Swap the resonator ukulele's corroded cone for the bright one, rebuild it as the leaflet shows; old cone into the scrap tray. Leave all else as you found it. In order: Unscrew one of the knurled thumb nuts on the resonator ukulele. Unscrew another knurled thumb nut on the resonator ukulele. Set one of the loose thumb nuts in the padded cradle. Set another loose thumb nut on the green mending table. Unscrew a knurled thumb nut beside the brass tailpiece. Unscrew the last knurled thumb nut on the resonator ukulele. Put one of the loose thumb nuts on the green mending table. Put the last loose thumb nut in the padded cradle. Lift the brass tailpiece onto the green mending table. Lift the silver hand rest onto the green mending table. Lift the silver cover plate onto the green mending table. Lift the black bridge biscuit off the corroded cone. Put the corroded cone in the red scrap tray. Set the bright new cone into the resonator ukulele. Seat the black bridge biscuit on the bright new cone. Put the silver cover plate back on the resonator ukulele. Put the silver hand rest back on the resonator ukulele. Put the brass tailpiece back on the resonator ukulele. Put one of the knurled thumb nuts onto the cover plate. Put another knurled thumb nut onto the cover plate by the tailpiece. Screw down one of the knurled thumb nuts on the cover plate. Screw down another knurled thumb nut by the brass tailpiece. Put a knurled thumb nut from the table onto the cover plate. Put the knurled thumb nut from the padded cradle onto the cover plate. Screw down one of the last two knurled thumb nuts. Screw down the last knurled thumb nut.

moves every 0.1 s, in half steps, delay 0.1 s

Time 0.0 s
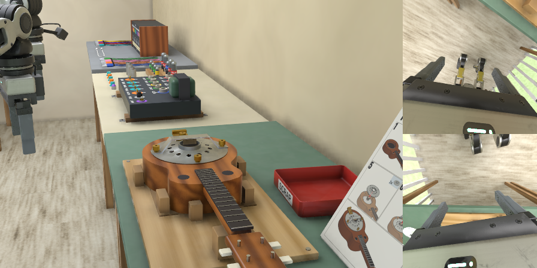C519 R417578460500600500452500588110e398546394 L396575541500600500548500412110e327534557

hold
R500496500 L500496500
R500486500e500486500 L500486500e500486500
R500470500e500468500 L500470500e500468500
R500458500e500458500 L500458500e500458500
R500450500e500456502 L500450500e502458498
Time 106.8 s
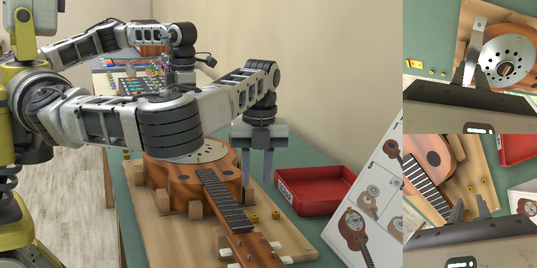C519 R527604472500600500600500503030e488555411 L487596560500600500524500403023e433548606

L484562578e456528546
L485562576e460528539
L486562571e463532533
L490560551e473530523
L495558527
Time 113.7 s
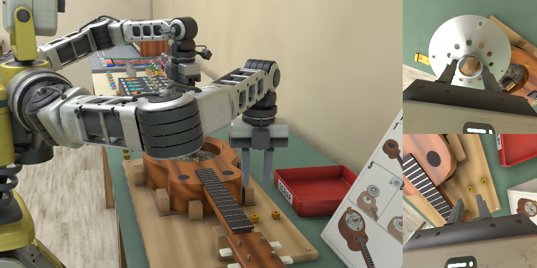C519 R527604472500600500600500503030e488555411 L488593577500600500550500413056e427546612

L488534591500484500500
L489546587500484500500
L491552584500486500500
L491556584500486500500
L490556582502486500500
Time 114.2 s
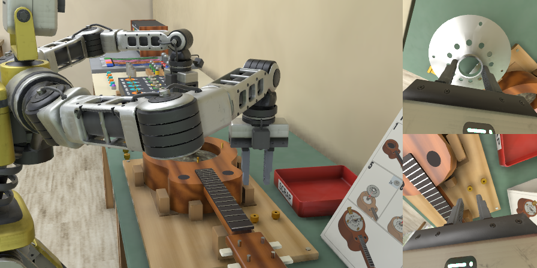C519 R527604472500600500600500503030e488555411 L485605602500600499562500421056e416553621

L492558572502488500500
L495560558500490500500
L494560540500492500500
L496556520e495518503
L499542506
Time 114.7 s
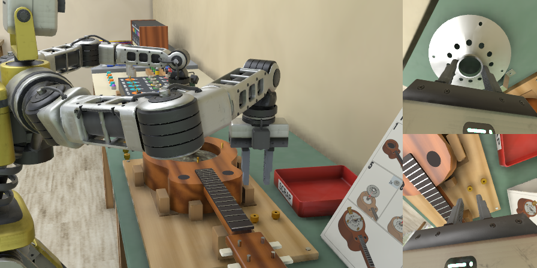C519 R527604472500600500600500503030e488555411 L483620617500600500569500427056e411561625

L500528500
L500514500
L500504500500500500524
hold
hold
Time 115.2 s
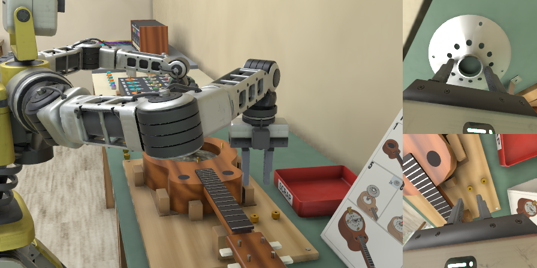C519 R527604472500600500600500503030e488555411 L483627618500600500569500428071e411563625

hold
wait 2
L500484498
L501466496
L503448484500502500500
L504440470500504500482
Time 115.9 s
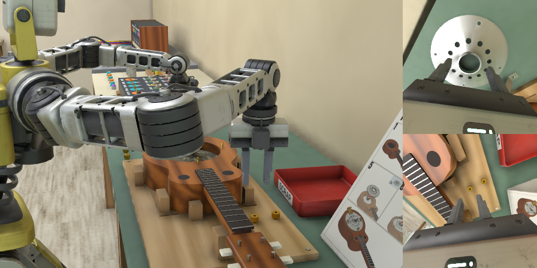C519 R527604472500600500600500503030e488555411 L483622617500600500569500428080e411562625

L507448446500510500500
L509460424500514500500
L510468410500516500500
L511474402500516500500
L512478400500516500500e538478473
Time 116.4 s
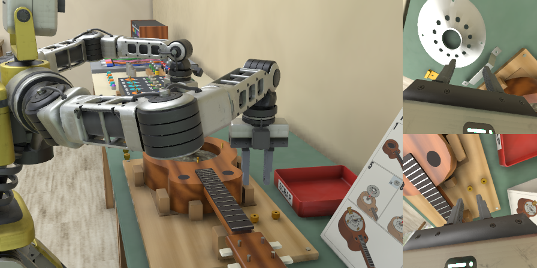C519 R527604472500600500600500503030e488555411 L485610598500600500560500420062e415556622

L512478398500518500500
L512478398500518500500
L512478398498518500500
L512478400498518500500
L512478400500518500500
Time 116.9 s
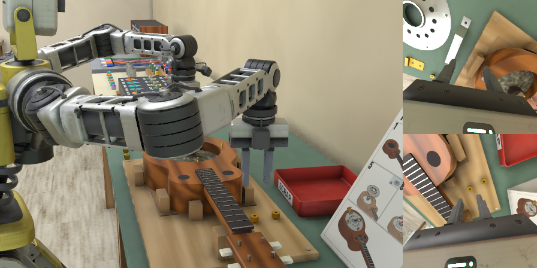C519 R527604472500600500600500503030e488555411 L488604570500600500546500411062e427551613

L512476398500516500500
L512476398500516500500
L512478400500518500500
L511480402498518500500
L511492416498514500500
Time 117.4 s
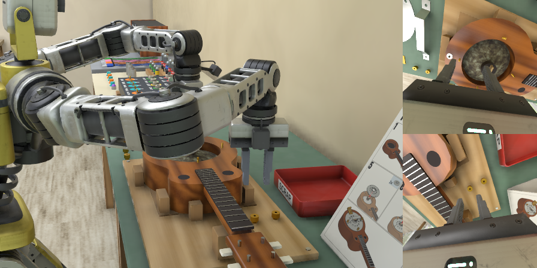C519 R527604472500600500600500503030e488555411 L491598545500600501532501405062e440548596

L509502436500510500500
L505504464500506500500
hold
hold
L500502502
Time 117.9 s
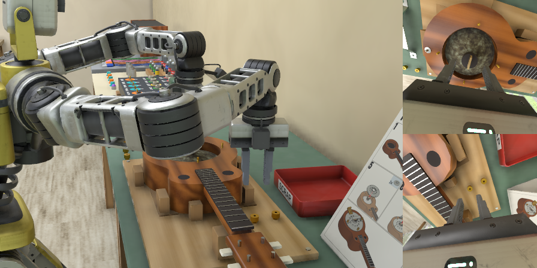C519 R527604472500600500600500503030e488555411 L493597531500600500524500403062e446547585

hold
hold
hold
L500508500
L500520500
L500528500
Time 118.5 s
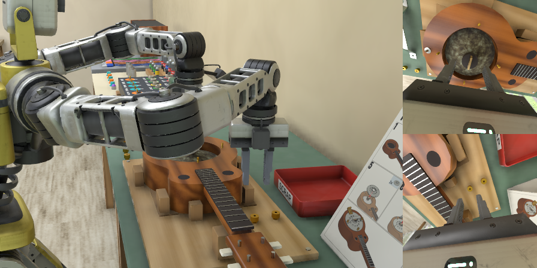C519 R527604472500600500600500503030e488555411 L493598531500600500524500403062e446548586

L500532500
L500528500
L500522500
L500512500
hold
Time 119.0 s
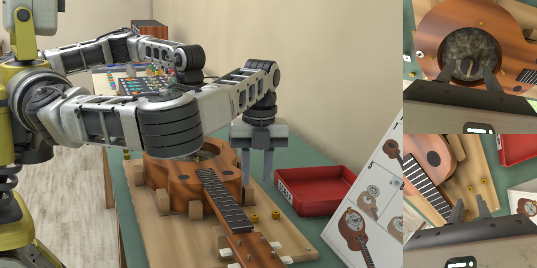C519 R527604472500600500600500503030e488555411 L493606531500600500524500403062e447551586

hold
L500500500500500500460
L500500500500500500460
L500500500500500500460
L500500500500500500490
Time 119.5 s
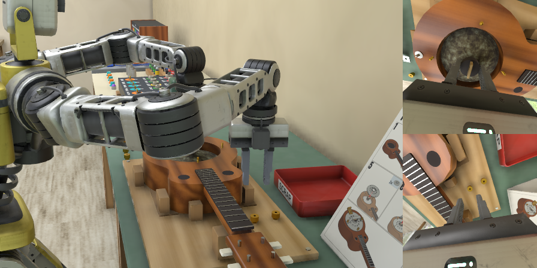C519 R527604472500600500600500503030e488555411 L493606531500600500524500403041e447552586

L500500500500500500490
L500500500500500500490
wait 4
R493498513500494500522 L500486500
R484498529498484498500 L500474502
R469496553496472497500 L496464507e491472504
R457494573496464497500e527472540 L494462519e487474514
R448492586497458495500e530466553 L487470542
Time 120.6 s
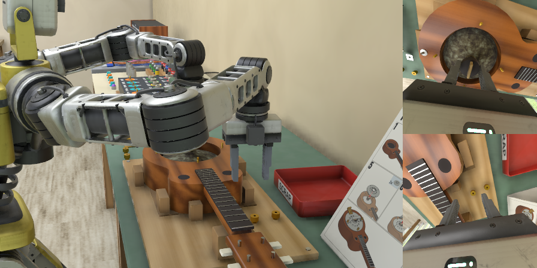C519 R525604476501600499599499512052e491553415 L493602531500600500524500403041e446548586

R447492589497454495500 L478484567
R447492591495454497500 L473492584
R447492591495454497500 L471496592
R447492589495454497500 L469498594
R445492589495454497500e520468594 L469496592
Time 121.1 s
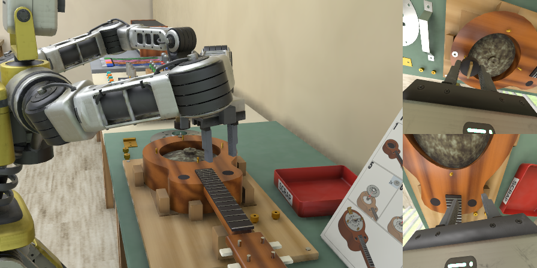C519 R509601503506600496583497555052e500544434 L487597550500600500524500403041e436547602

R447492589495454497500e513470598 L471496592
R450494588495454497500e507478599 L471498592
R456504575496462499500e501486588 L472498588
R466512558496472499500e501496567 L474498580
R482510531498484500500 L480498557
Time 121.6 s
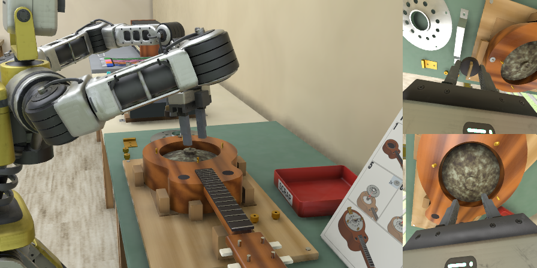C519 R495600527511599494553499585052e503538460 L479596576500600500524500403041e420549618

L489500535
L495500515
hold
R500500500
hold
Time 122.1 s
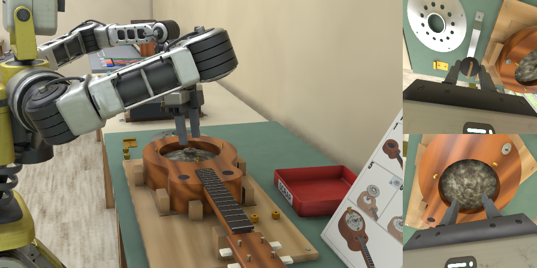C519 R493602531512599494547500588052e503538465 L475596585500600500524500403041e414550622

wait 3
R500508500
R500518500
R500526500
R500528500
R500522500
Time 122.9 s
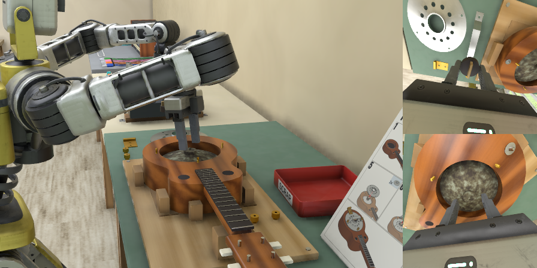C519 R493605531512599494547500588052e504540465 L475596585500600500524500403041e414550622

R500516500
R500510500
hold
hold
R500498500500500500473
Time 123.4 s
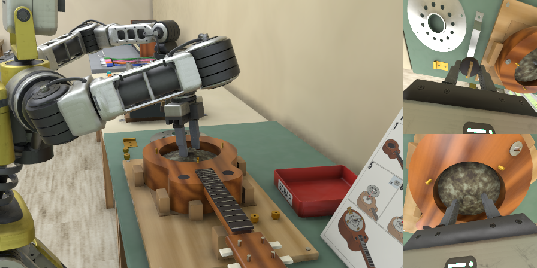C519 R493609531512599493547500588052e504542466 L475596585500600500524500403041e414550622

hold
hold
R500500500
hold
R500500500500500500492
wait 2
R500486500
R500468500
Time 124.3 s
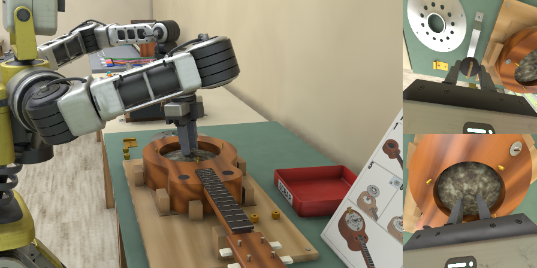C519 R493609531512599493547500588030e504542466 L476596585500600500524500403041e414550622

R500444500
R500426500
R506422499500498500500
R517432495
R537456489500496500500
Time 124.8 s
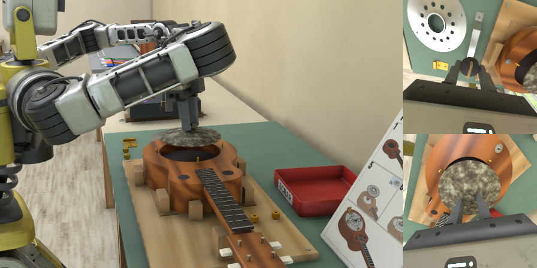C519 R494591531512599494546500589030e502535464 L475596585500600500524500403041e414550622

R556480485500492500500e499498475
R577504481500490500500
R590520477500490498500
R595528476500488498500
R596530476500488500500
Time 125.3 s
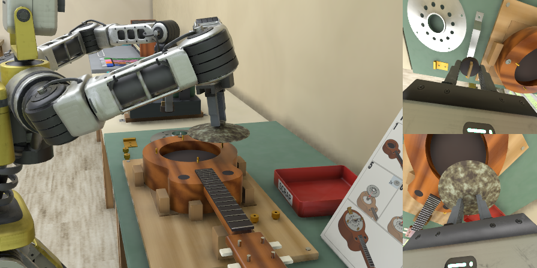C519 R513590525512599495539500592030e503537457 L476596585500600500524500403041e414550622

R597530474500488500500
R595530474500488498500
R595530474500488498500
R595528476498486498500
R596528476500486498500
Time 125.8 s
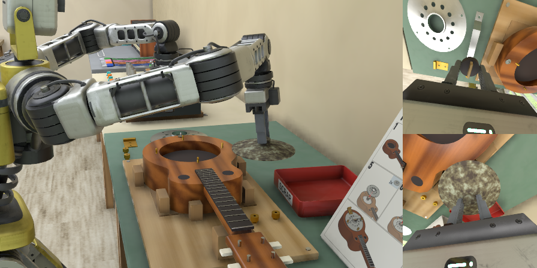C519 R540598518513599496528500596030e505545453 L475596585500600500524500403041e414550622

R596528478500488500500
R596528476500488500500
R592530478500488498500
R577532481500490498500
R560534487500492498500
